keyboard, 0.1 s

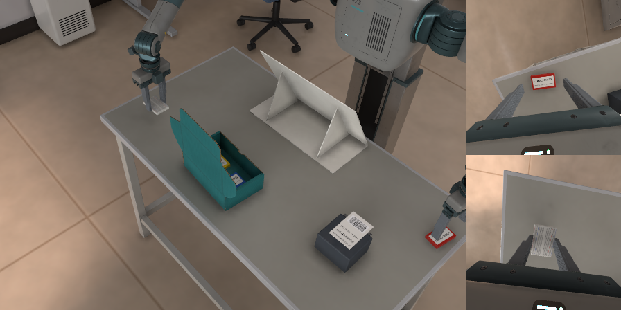R -273 1196 1321, -1 100 0, 73 1 68, 54. L 648 1208 803, 0 100 0, -85 0 -53, 106. Base. Camera 1285, 0 75 67, 100 -1 0

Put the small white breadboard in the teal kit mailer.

R> d20 r5 s13 e1 x6
